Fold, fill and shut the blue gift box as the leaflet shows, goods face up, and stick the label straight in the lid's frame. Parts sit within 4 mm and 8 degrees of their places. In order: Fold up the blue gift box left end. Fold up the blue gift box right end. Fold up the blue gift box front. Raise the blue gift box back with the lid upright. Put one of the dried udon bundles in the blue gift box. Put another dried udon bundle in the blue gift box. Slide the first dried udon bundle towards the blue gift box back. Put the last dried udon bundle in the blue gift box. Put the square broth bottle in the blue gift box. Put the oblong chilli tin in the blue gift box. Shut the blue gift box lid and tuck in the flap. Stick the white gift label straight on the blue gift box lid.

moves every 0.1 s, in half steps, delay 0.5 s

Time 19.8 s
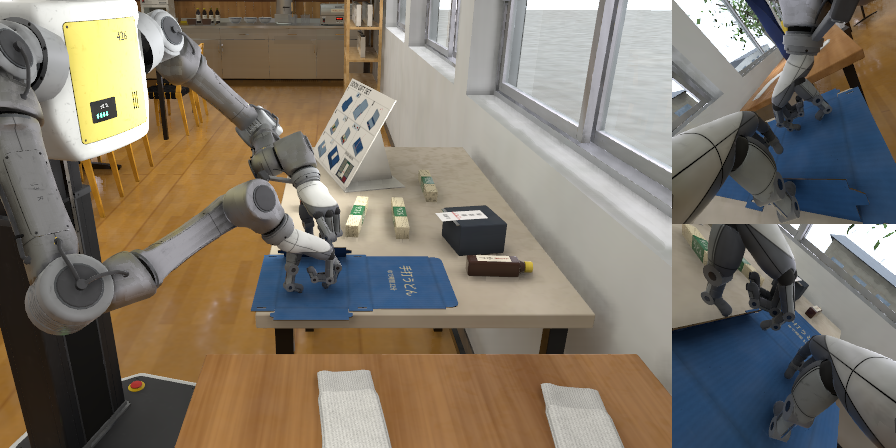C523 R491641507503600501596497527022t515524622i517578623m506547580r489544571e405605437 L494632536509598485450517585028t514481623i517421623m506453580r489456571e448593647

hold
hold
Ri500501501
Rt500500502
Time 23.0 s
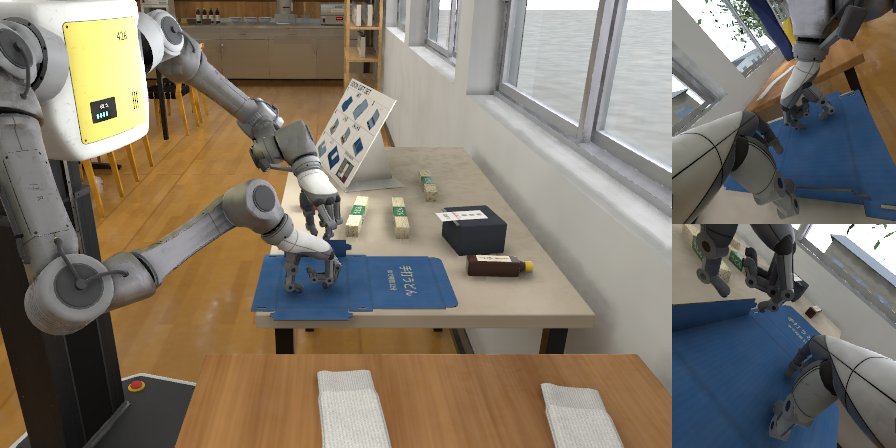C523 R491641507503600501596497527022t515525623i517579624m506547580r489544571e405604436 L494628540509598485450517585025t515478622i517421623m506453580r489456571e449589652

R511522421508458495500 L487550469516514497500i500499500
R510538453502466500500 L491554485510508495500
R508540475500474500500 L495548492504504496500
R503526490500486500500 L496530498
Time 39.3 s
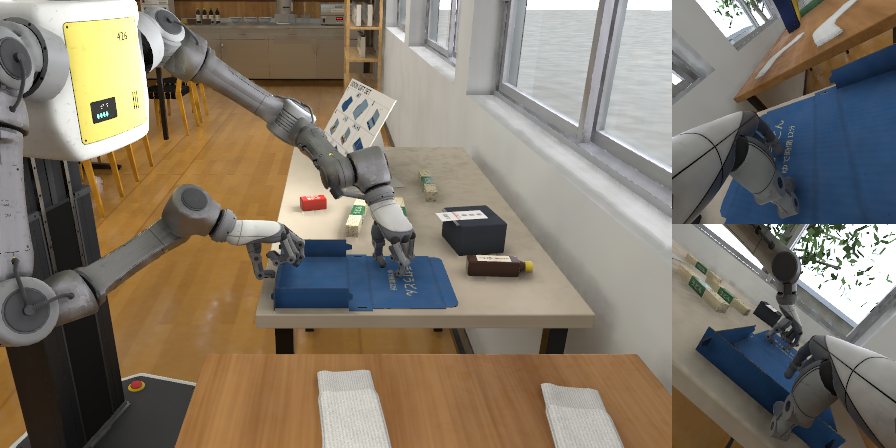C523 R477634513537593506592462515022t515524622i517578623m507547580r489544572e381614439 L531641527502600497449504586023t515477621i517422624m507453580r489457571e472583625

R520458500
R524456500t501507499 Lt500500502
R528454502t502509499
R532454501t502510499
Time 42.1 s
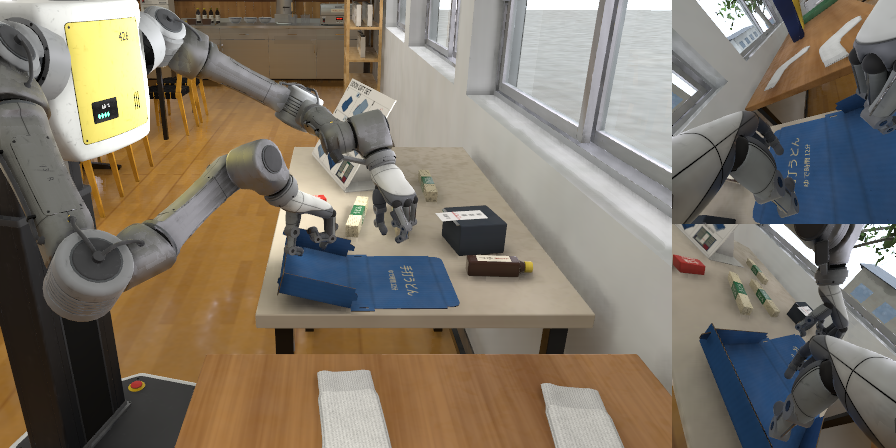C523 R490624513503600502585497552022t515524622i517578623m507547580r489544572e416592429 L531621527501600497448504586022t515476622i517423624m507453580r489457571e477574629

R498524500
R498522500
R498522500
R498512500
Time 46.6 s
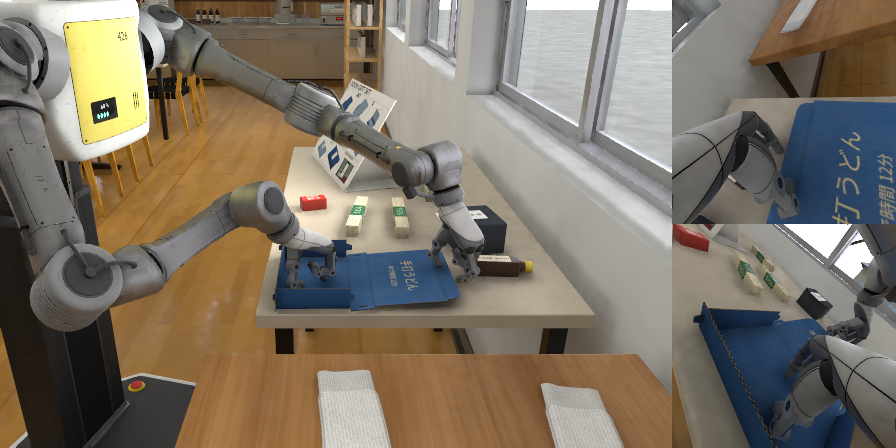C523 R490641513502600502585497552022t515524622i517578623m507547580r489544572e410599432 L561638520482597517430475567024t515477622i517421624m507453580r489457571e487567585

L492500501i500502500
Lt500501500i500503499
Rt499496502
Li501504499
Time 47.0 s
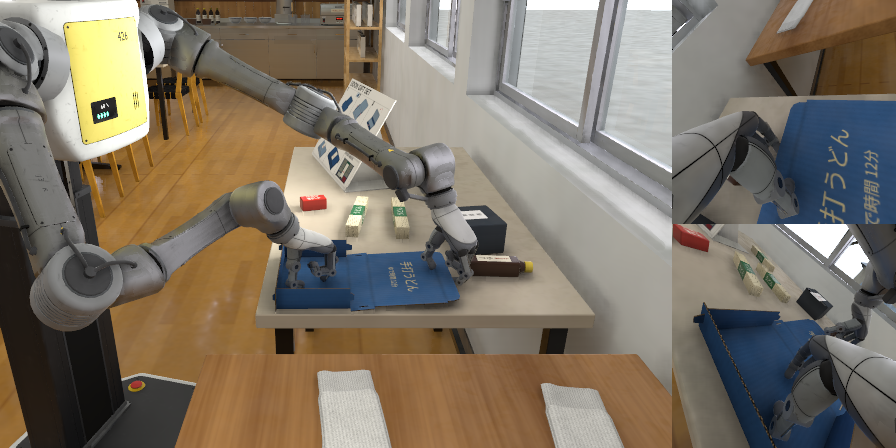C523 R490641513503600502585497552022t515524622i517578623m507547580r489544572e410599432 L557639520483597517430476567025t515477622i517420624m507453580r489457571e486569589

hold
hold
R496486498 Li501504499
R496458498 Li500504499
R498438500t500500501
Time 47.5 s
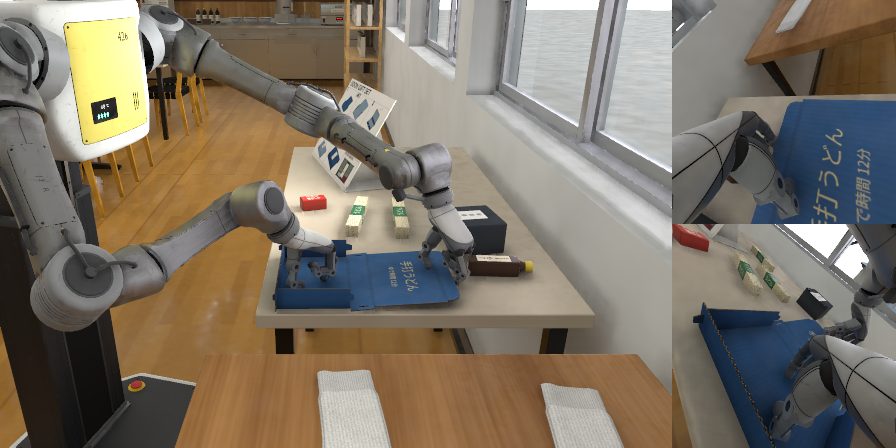C523 R490641513502600502585497552022t515524622i517578623m507547580r489544572e410599432 L556639520482597517430475567025t515477622i517419624m507453580r489457571e486569590

R500432502500500496500t501503498
R510426499503502486500
R526428496506502475500 Li500501500
R561456487513504471500e493498495 Lt500499501
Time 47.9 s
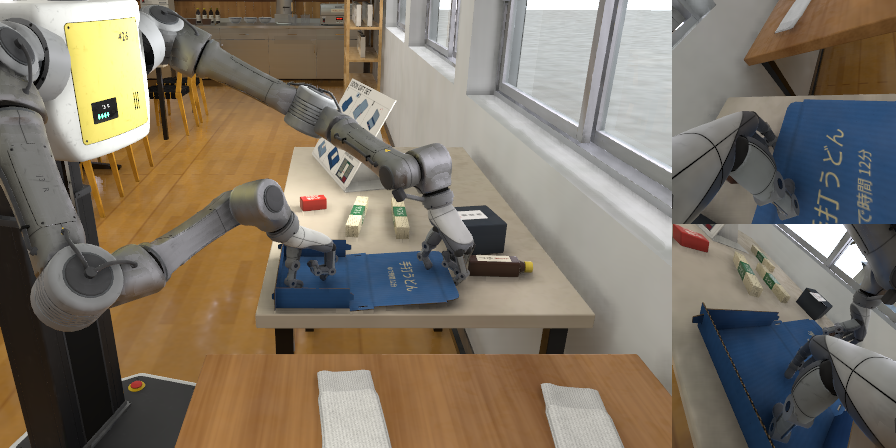C523 R490639512502600502585497552025t515521624i517578623m507547580r489544572e410599432 L556640520482597517430475567025t515478622i517422623m507453580r489457571e486569590

R596490477522506472500e494506505 Lt500498501
R614520474521504488500e521494512 Li500501500
R618538477515502507500e560472517
R613540488502498518500 Lt500498500
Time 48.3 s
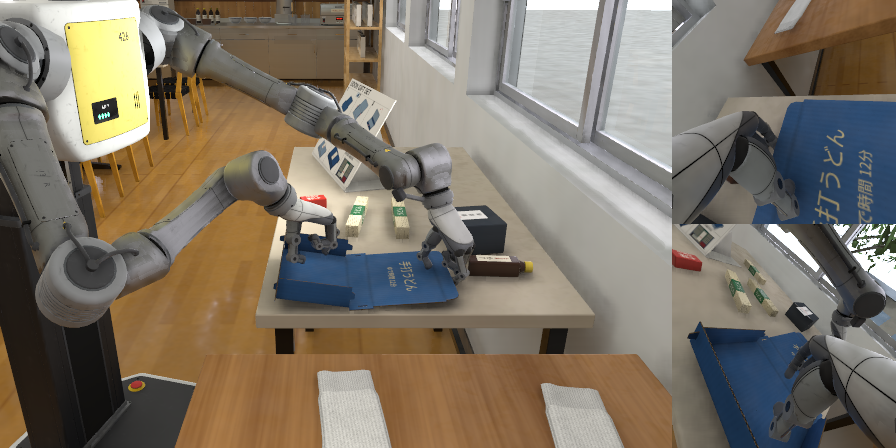C523 R492624512510599503585490551023t515523622i517578623m507547580r489544572e413595430 L556639520482597517430475567025t515479622i517422623m507453580r489457571e486569591

R600536499490496523500 Li500501500
R577526505480496520500 Li500500499
R551522510477494516500 Lt500498499
R525522506483496510500
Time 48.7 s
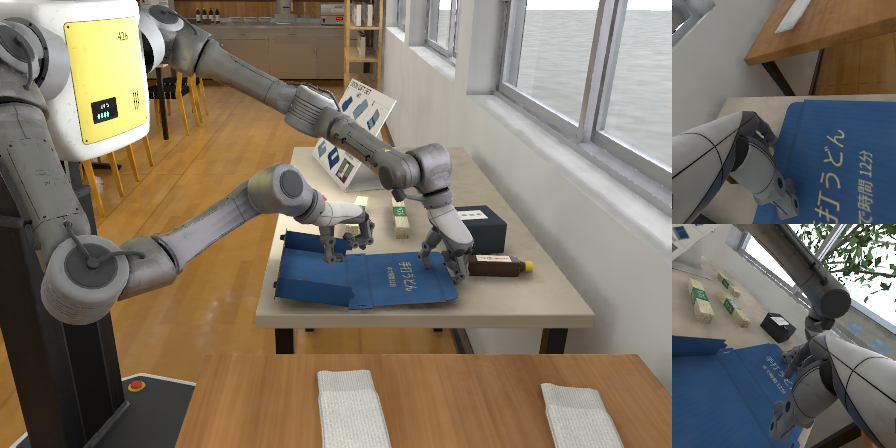C523 R513623508522596516585474546023t515524622i517578623m507547580r489544572e414595430 L556639520482597517430475567025t515478623i517422624m507453580r489457571e486569590

R506520501
R500520500 Li500501500
R498522500
R498524500
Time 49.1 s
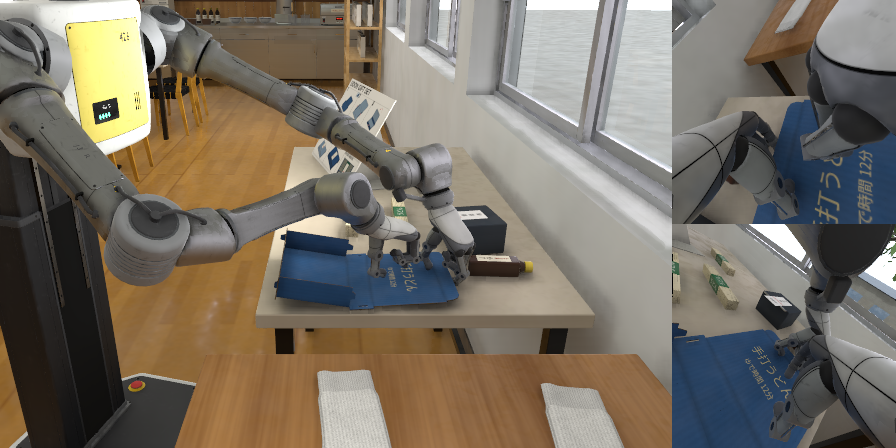C523 R532631508506600507586491550023t515524622i517578623m507547580r489544572e434583438 L556640520482597517430475567025t515478623i517421624m507453580r489457571e486569591

R498522500
R498520500
R496522498i500500501 Lt500500501
R496528498i500501502 Lt500501500
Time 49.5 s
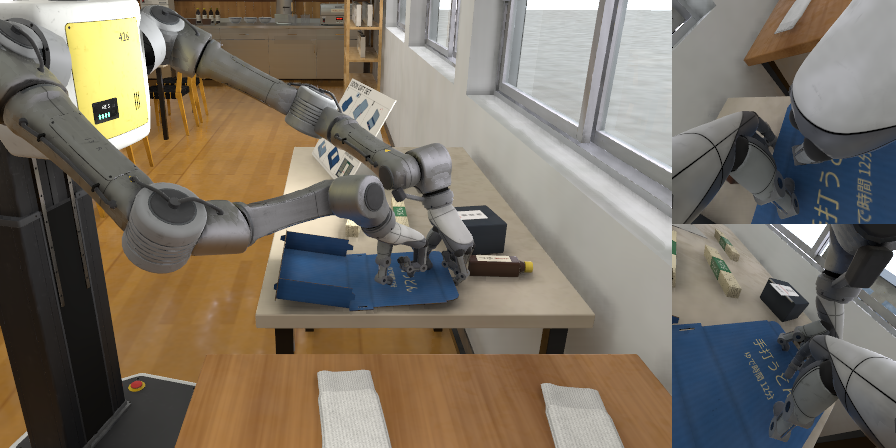C523 R534636508503600502585497552023t515524622i517578623m507547580r489544572e439580443 L556639520482597517430475567024t515477622i517421623m507453580r489457571e486569591

R496532498 Lt500501500
R496532498t500503501i500498501m500500499r500500499
Rt500506501i500495499m500500496r500500497
Rt500508501i501493499 Li500503499
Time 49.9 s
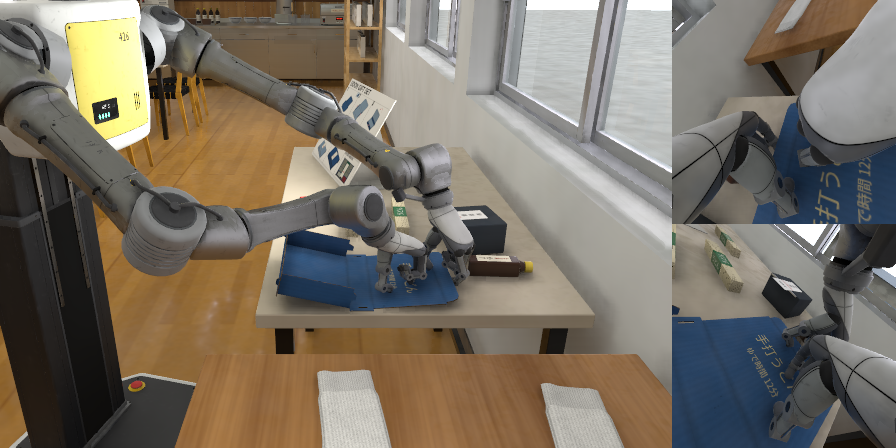C523 R535640508503600502585496552022t515523622i517577622m507547580r489544572e439582445 L556640520482597517430475567023t515476622i517421623m507453580r489457571e486569591

Rt500509501i501493499m500500497r500500497
Rt500508501m500500497r500500497
Rt500505502i500500501m500500497r500500497
R498526502t500503502i500502501m500500497r500500497
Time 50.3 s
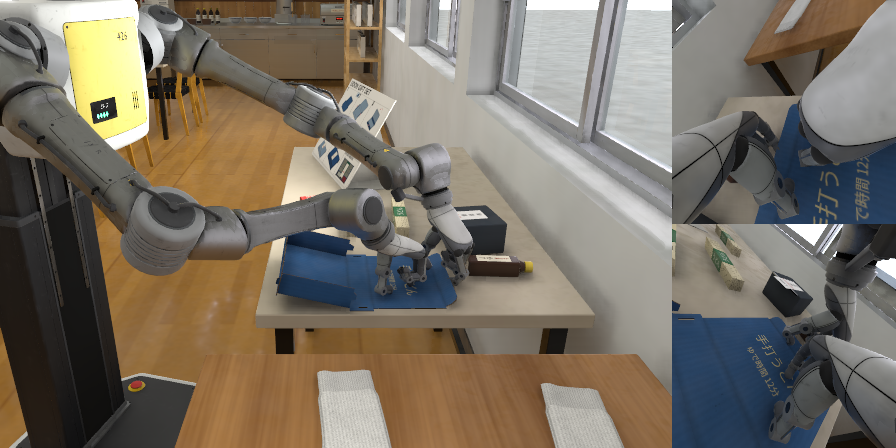C523 R535641508504600502585496552023t515523620i517577622m507547580r489544571e439583445 L555639520482597517430475567025t515477622i517420624m507453580r489457571e486569590

Ri499503502m500500497r500501497
Rt500501502i499505502m500501498
Rm500500501r500501500 L494496499493500495500
Rt500500503m500500503r500500502 L488492499489500489500i500503499
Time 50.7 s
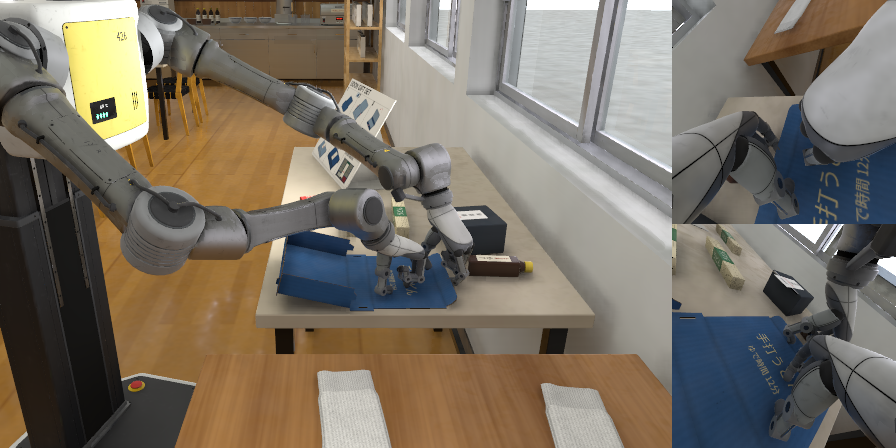C523 R534642508503600502585497552017t516525619i518571621m507547575r489544567e439582445 L555640520482597517430475567024t515477622i517420624m507453580r489457571e486569590

Rm500500504r500499503 L486486499
Ri499505503m500500503r500499503 L488482499496502496500i501505498
Ri499505502m500500503r500499503 L488480497i501506498
L484480497
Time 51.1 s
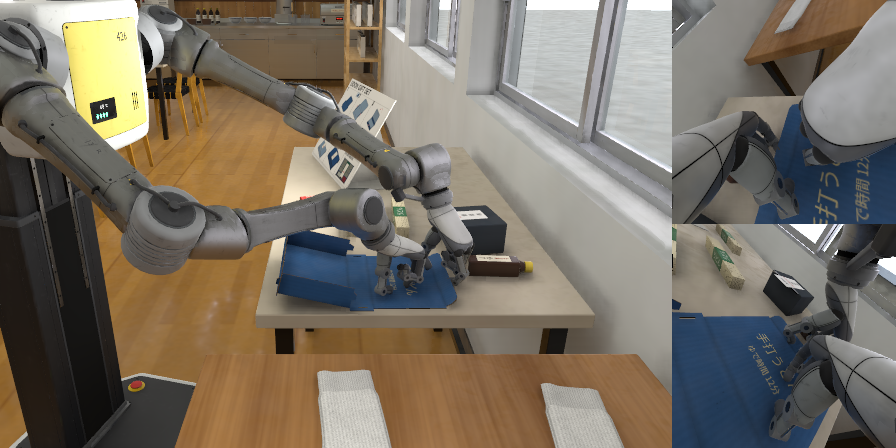C523 R534642508502600502585497552018t516525619i518571621m507548572r489545564e439582445 L555639520483597517430476567024t515477622i517420624m507453580r489457571e486569590

Rr500500502 L480484498i501507497
Rt500500502m500500501 L476492500
L474500500i501507497
Rm500500501 L476508500i501507498
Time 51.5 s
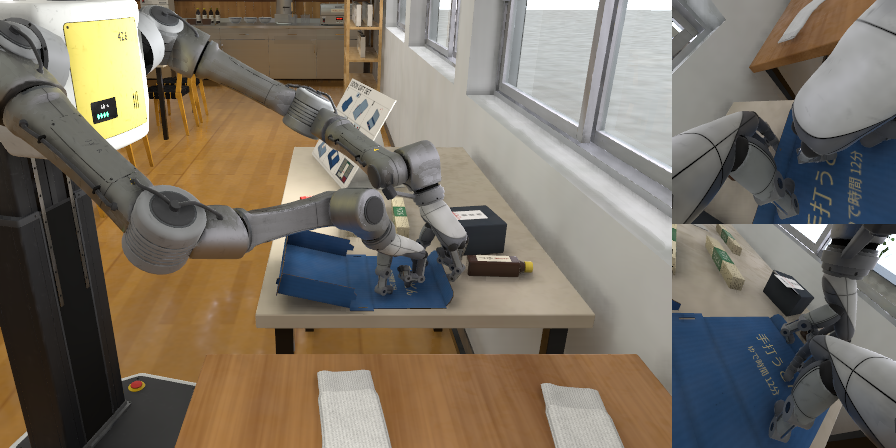C523 R534642508502600502585497552019t516524619i518572621m507547576r489544567e439582445 L553637520487598512429482568025t515477622i516419624m507453580r489457571e485571597

Rt500500503 L478514500
Rr500500501 L480516502i501507499
L484516503
L492514503
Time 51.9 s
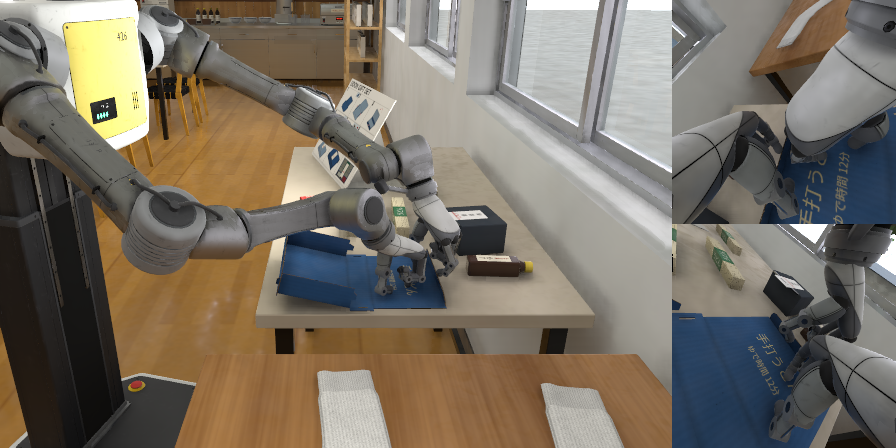C523 R534642508503600502585497552019t516524619i518572621m507547578r489544569e439582446 L549635519488599512429483568025t515477622i517419623m507453580r489457571e485572600

L500508502i500500501
L506500503i499498502
L518490504i499496502
L528480504i499494502
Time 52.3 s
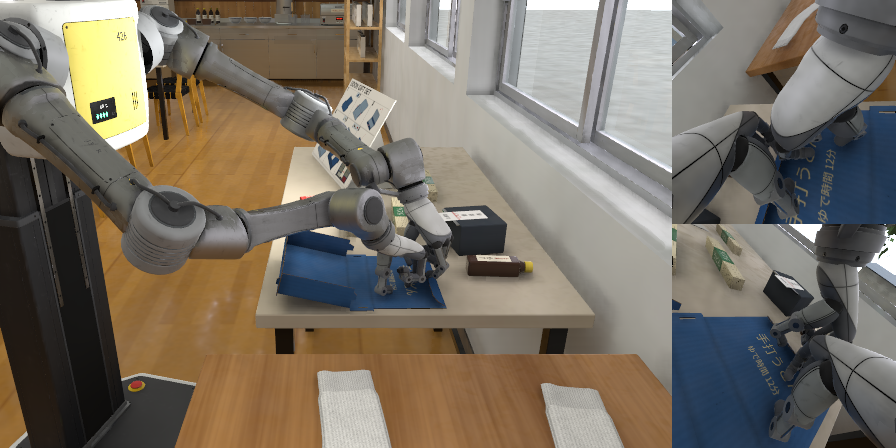C523 R534642508503600502585497552019t516525619i518573621m507547578r489544570e439582446 L545637519488599512429484568022t515477622i518426621m507453580r489457571e483574603

L533474505i499493502
L530470503i499493502
L520476502
L510490501i500499500
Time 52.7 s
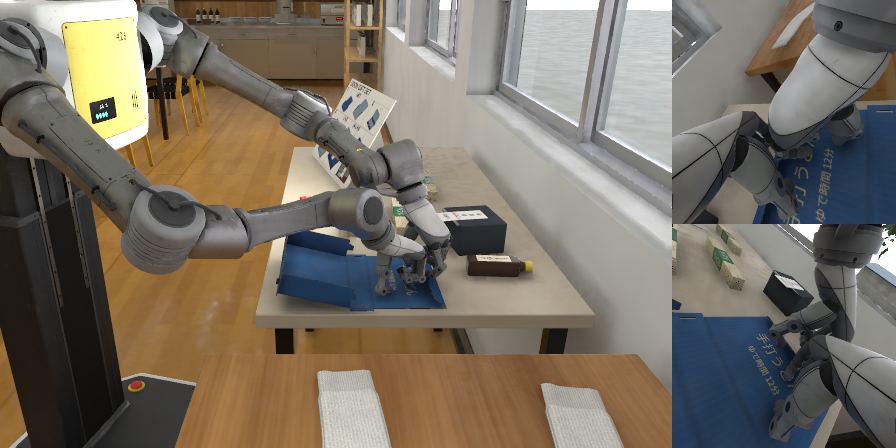C523 R534642508503600502585497552019t516525619i518573621m507547578r489544570e439582446 L545636519488599511429483569021t515478622i518428622m507453580r489457571e483574603

L504498502i500501500
hold
hold
hold
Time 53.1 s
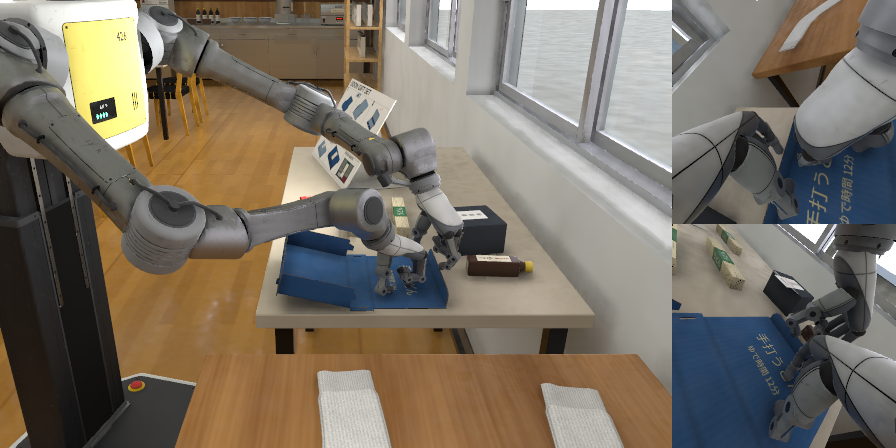C523 R534642508503600502585497552019t516525619i518573621m507547578r489544570e439582446 L552630519488599512429483568024t515478622i517421624m507453580r489457571e486570600

hold
hold
L502502500
hold
L502502500
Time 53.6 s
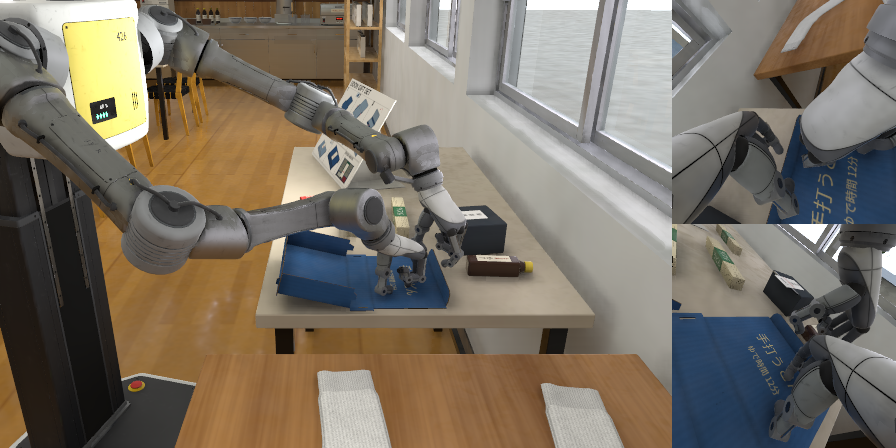C523 R534642508503600502585497552019t516525619i518573621m507547578r489544570e439582446 L552630519488599512429483568024t515477622i517421624m507453580r489457571e486569600

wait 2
R498506500t500500502i499505503m500500501 L500492502t500499500i500501500
R498486500t498493509i498512509 L500486502t500497500i500504499m500500499
R498466502t496480514i498526514m500500501r500500501 L500480502t500499500i500501500m500501500
R496452500t494467511i498530511m500500501 L496478500m500501500
R494446501i500524503 L494476501m500500501
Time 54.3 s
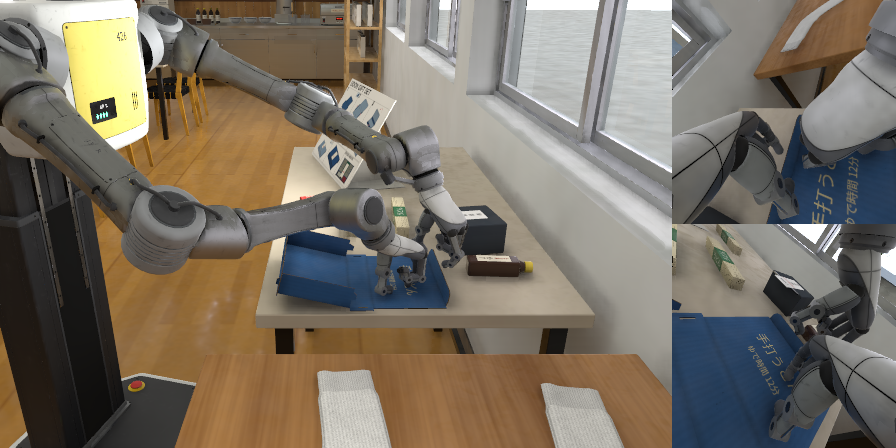C523 R534642508503600502585497552019t516525619i518573621m507547578r489544570e439582446 L553630519488599512429483568024t515477622i517421624m507453580r489457571e486569599

R496448498502500500500i501512498 L492474501498500498500m500499500
R497460486510504505500t499494499 L482456506489496487500e496498543
R495472468521506510500 L467438513478494474500e481518582
R489480447529510513500e482484455 L438440524469490463500
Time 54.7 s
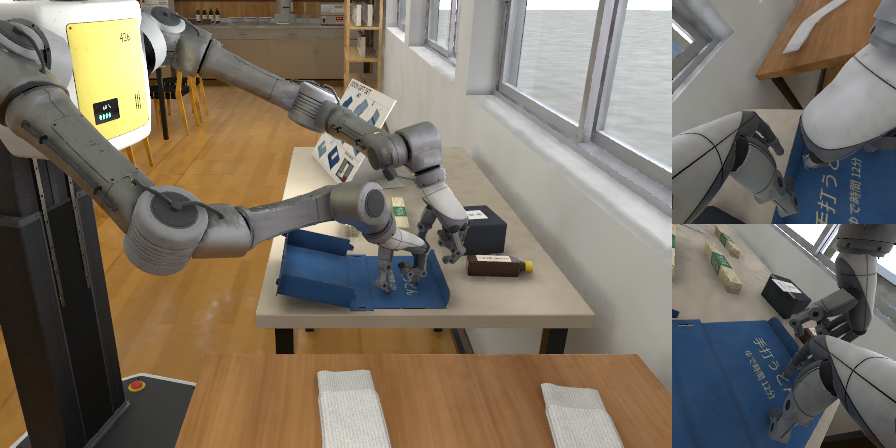C523 R535637508502600502586497552042t512512632i515594634m507547579r489544571e439582444 L554627520488599512429483568021t515476622i517423623m507453580r489457571e487568601

R486482429533512515500 L408456528464488459500
R481484419533512515500 L384480524469486467500
R475490422530512517500 L371506517478482480500
R476500430526510518500 L368526506492482497500
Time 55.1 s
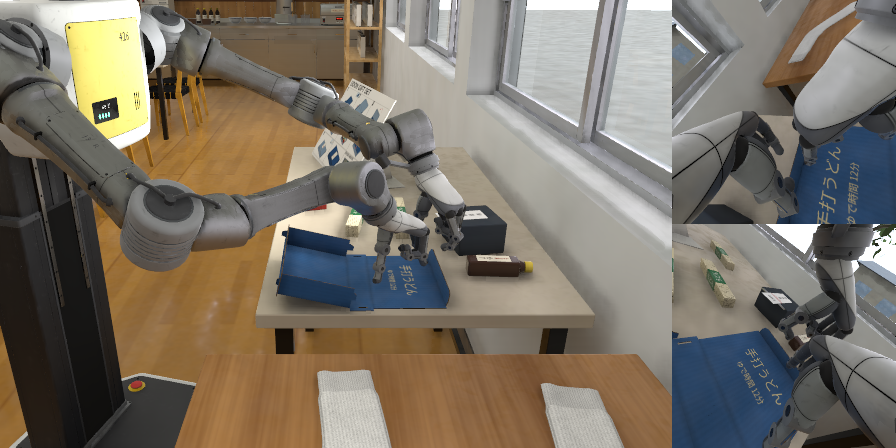C523 R534628506501600507587496550070t509491633i516608636m507547580r489544571e440578440 L551620520495600506427492568022t515476622i517423624m507453580r489457571e487567606

R477508440524508518500 L369536498505486510500
R477516448524504520500 L375538495514490517500e470542477
R480522456522502522500 L383534494516492521500e481530470
R485526467522502524500 L401530495514492523500e487524467
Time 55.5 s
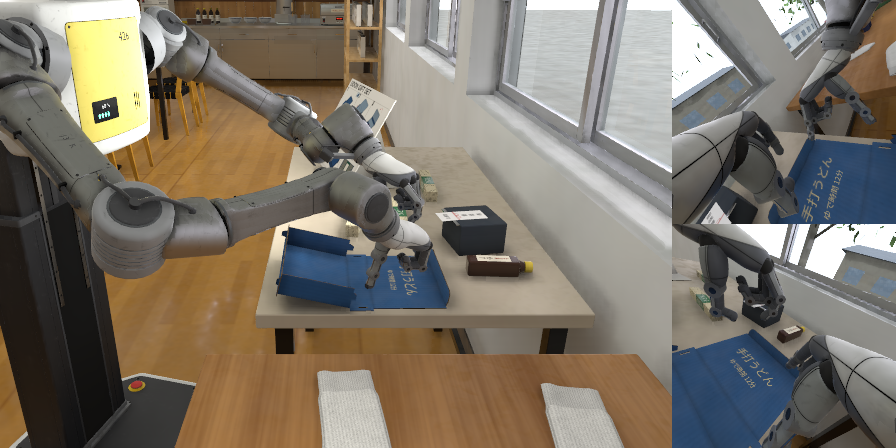C523 R531624492492595530591495541071t509490633i516607636m507547580r489544571e433575429 L532611524521596485423526558022t515476622i517423624m507453580r489457571e472582627

R488528481522502522500 L421528497514494521500
R492522495516500517500 L450534498511498515500
R494514503509500509500 L474542500507500509500
R496506504505500506500 L488550501503500506500
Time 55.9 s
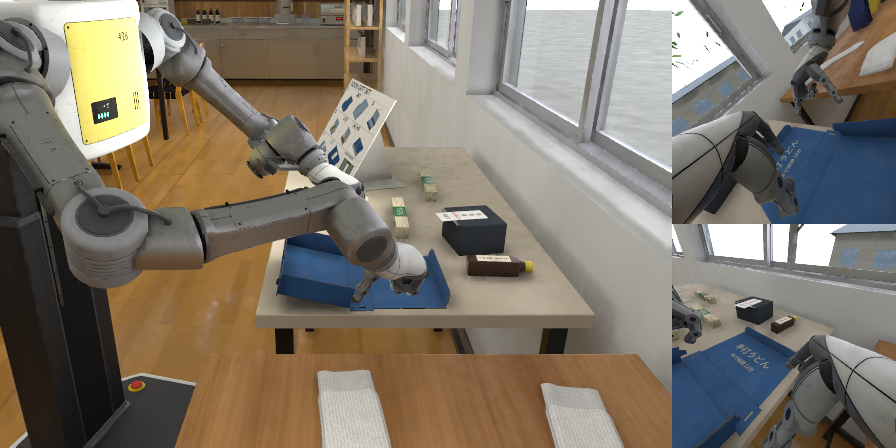C523 R525626481480586548593501536071t509490633i516607636m507547580r489544571e428575422 L505619525517598489416520551022t515476622i517423624m507453580r489457571e459596628

L494552501
L498546500
L500536500
L498528502
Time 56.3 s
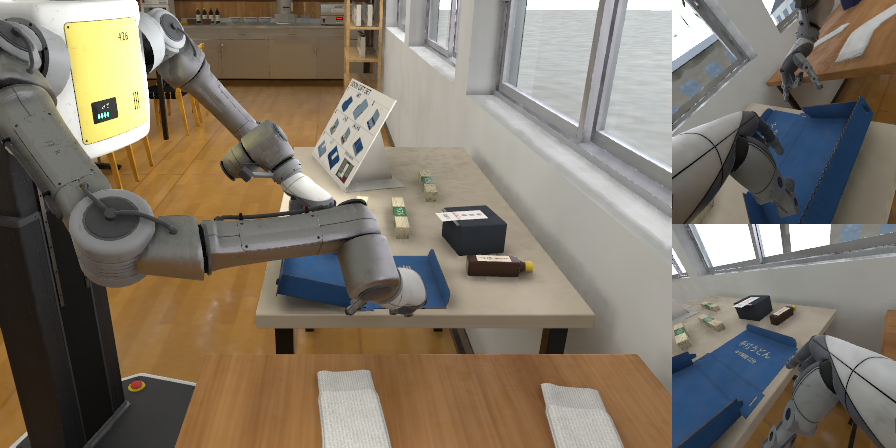C523 R523631477469575559593509536071t509490633i516607636m507547580r489544571e429576425 L490626524505600498413505549022t515476622i517423624m507453580r489457571e455601623

R498498502 L496524502e496502502
L498522502
L500518500
L498512500
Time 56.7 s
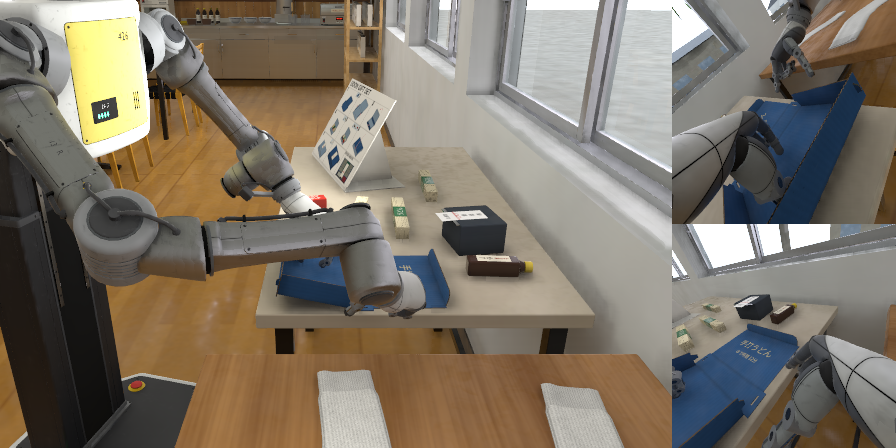C523 R523632478468573560593510536071t509490633i516607636m507547580r489544571e430577426 L490636524503600498413503549022t515476622i517423624m507453580r489457571e451604623

L498512502
hold
Lt500500502
hold
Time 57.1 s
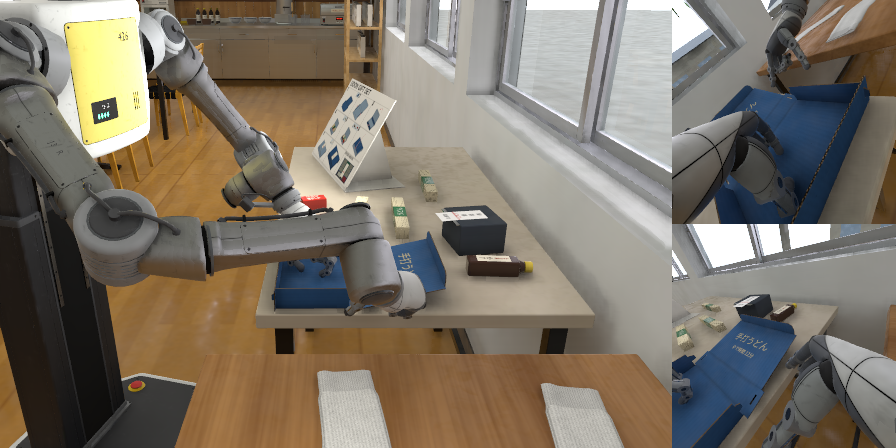C523 R523632478468573560593510536071t509490633i516607636m507547580r489544571e430577426 L490641524503600498413504549022t515476621i517423624m507453580r489457571e450605624

hold
R498510504 Lt500500503
R499522510 Li500499501
R499522516
R498514522 Lt500500503
R496508528
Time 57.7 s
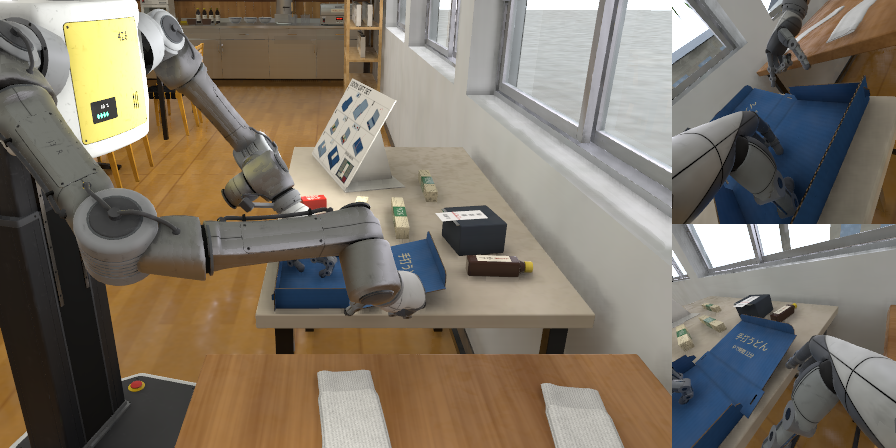C523 R523632478468573560593510536071t509490633i516607636m507547580r489544571e430577427 L490641524503600498413504549023t515477621i517422623m507453580r489457571e449605624

R495502531
R492496527
R488490523
R479482514i501506498
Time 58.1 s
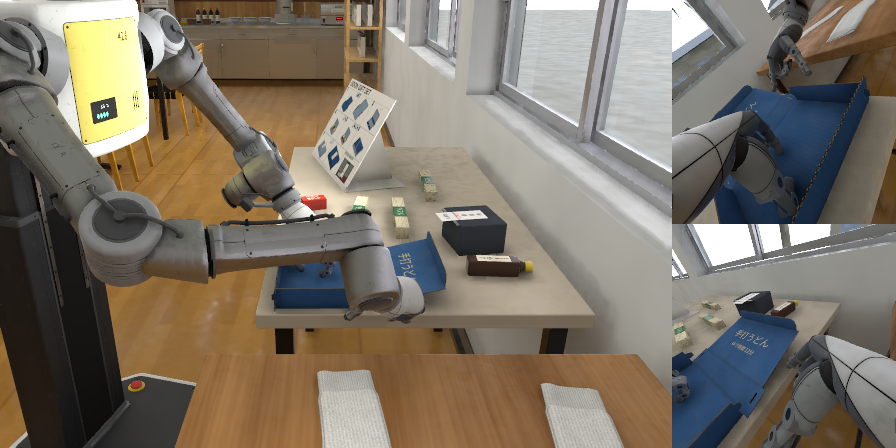C523 R523636480468573560593510536071t509490633i516607636m507547580r489544571e431578429 L490641524503600498413503549022t515476621i517422623m507453580r489457571e449605624

R471478509i502506498 Lt500501503
R468478503i502507498e479494472
R464482501i502507498
R462484501500498500500
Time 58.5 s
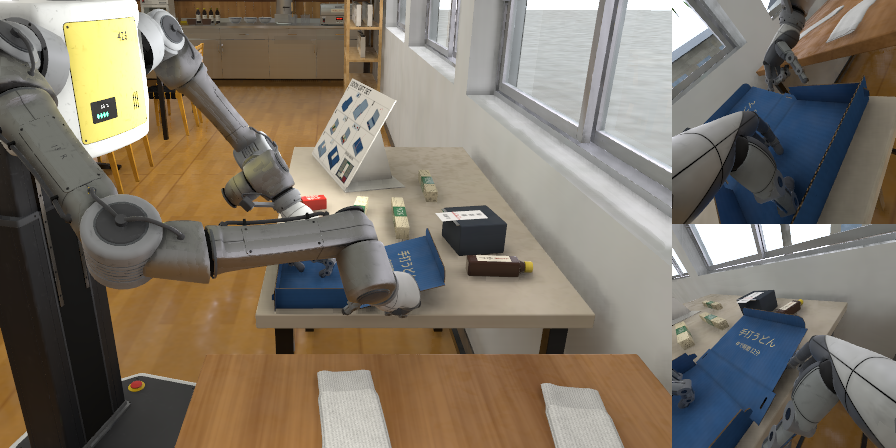C523 R522636486468573560593511536071t509490633i515607636m507547580r489544571e430580430 L490641524503600498413503549022t515476622i517422624m507453580r489457571e449605624

R462486501 Li499500500
R462488499
R462490501i502498501
R464492501i502496501 Lt500502503
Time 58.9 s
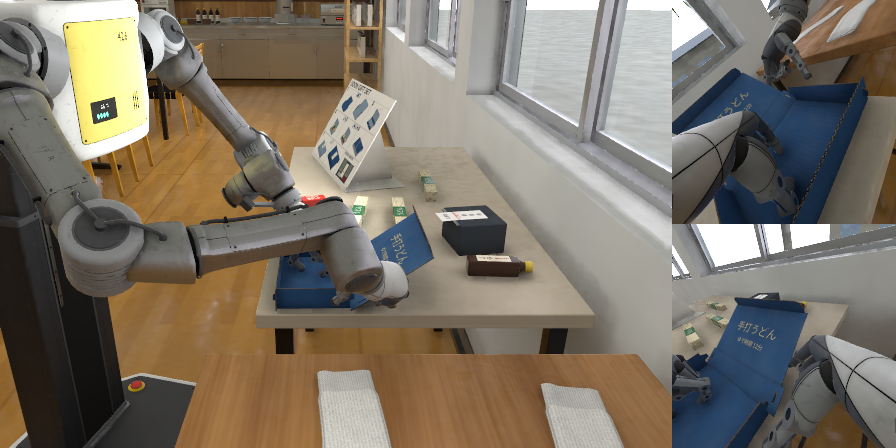C523 R516632487469574560593510536074t509490633i516612634m507547580r489544571e425580424 L490641524503600498413503549022t515476622i517422624m507453580r489457571e450605624

R466498501i501495502
R470506501i501495502 Li500501500
R474510500i500495502
R478508502
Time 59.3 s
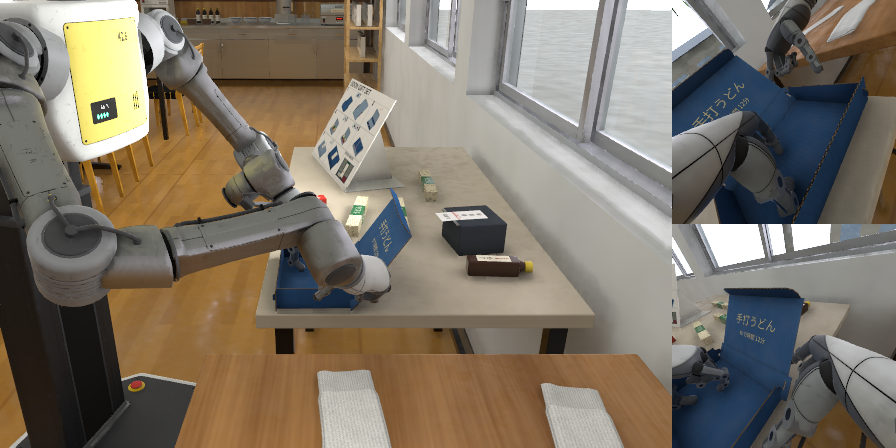C523 R508629487469574560593510536076t509490633i516617632m507547580r489544571e419580418 L490641524502600498413503549022t515476622i517422624m507453580r489457571e450605624

R480504502i500495502 Lt499502503
R482502502
R486502499 Li500499500
R490502501i500495501 Lt499502503
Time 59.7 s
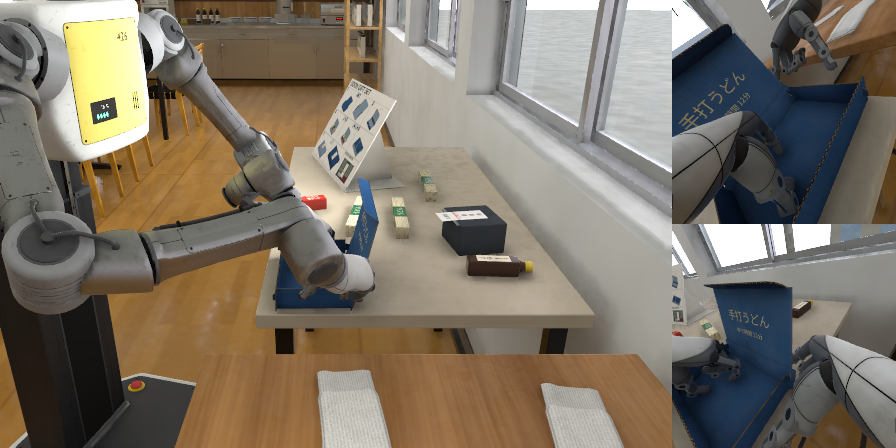C523 R501629487469574560593510536075t509490633i517615633m507547580r489544571e413580415 L490641524502600498413503549022t515476622i517422624m507453580r489457571e450605624

R492502503
R492502503i500494502
hold
R500500502
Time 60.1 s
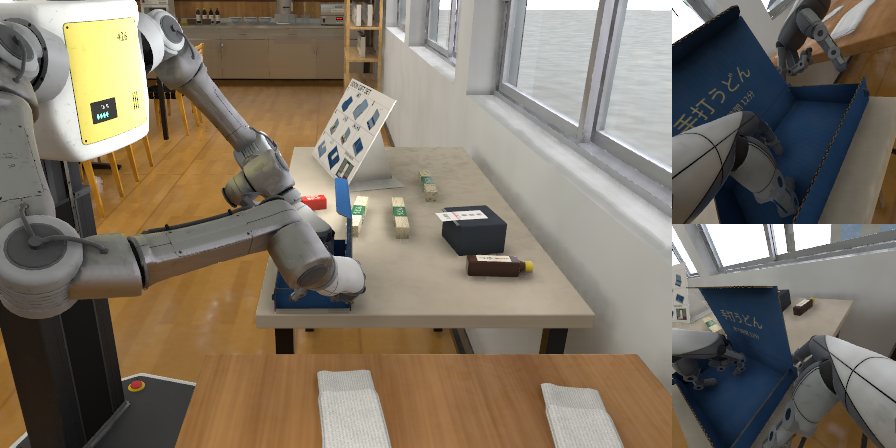C523 R498630487469574560593510536074t509490633i517614634m507547580r489544571e410581413 L490641524502600498413503549022t515476622i517423624m507453580r489457571e450605624

R510496501i500498501
R522494500
R528492498 Lt500501502
R520494498i500504499
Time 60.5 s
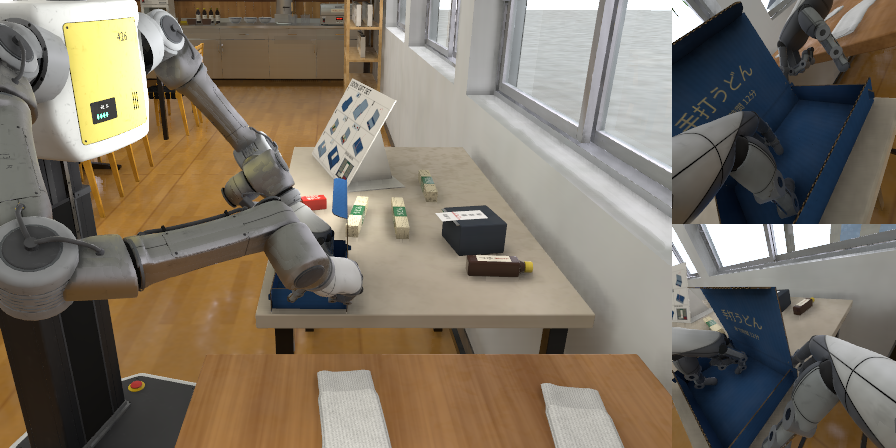C523 R497630486469574560593510536073t509490633i516611635m507547580r489544571e408581412 L489641524502600498413503549023t515477622i517422624m507453580r489457571e450605623

R508496499
hold
Ri500502499
Lt500500503
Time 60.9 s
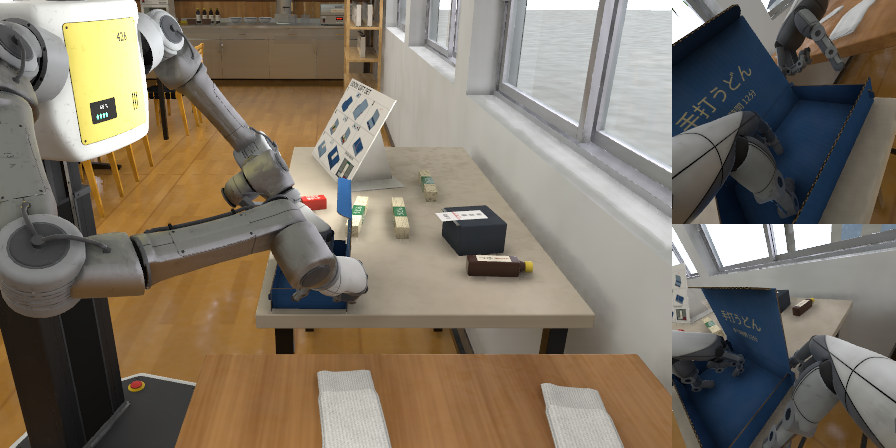C523 R500629486468573560593510536071t509490633i516607636m507547580r489544571e410581413 L489641524502600498413503549023t515477622i517422624m507453580r489457571e450605623

Lt500500502
hold
hold
hold
